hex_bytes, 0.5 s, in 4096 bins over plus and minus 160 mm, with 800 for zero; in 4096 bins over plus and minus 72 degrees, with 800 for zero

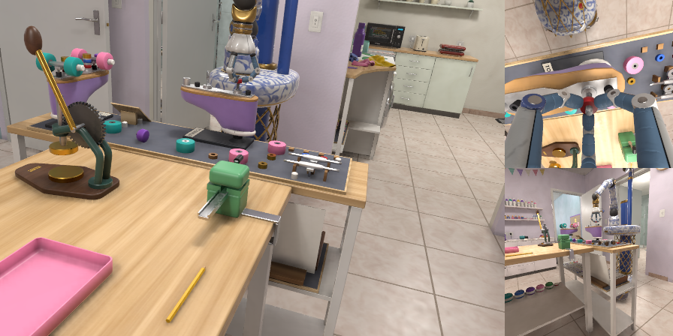R -21 250 1283, 0 100 -1, 54 0 -84, 19, tips 0 -18 132, 16 8 132, -15 8 132. Base. Camera 1246, 4 39 92, 100 -10 0

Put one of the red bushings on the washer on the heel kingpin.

80080089C800800800F91800800800800800800800800800800800800
